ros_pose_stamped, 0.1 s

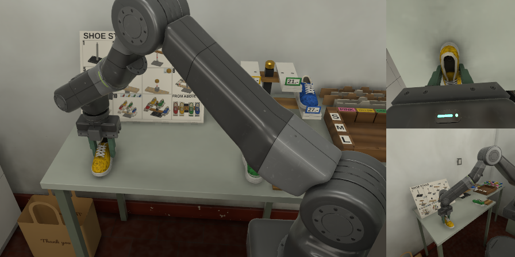R 432 531 27, 0 0 -100, -1 -100 0, 40. Base. Camera -324 223 687, 80 5 -60, 6 -100 0
pose: {position: {x: 0.4320, y: 0.5312, z: 0.0266}, orientation: {x: -1.000, y: 0.007, z: 0.002, w: 0.002}}
gripper: {position: 0.0405}
base: {forward: 0.0000, left: 0.0000, turn_left: 0.000}

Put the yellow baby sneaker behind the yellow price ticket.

pose: {position: {x: 0.4320, y: 0.5310, z: 0.0268}, orientation: {x: -1.000, y: 0.007, z: -0.001, w: 0.005}}
gripper: {position: 0.0371}
base: {forward: -0.0001, left: 0.0000, turn_left: 0.000}
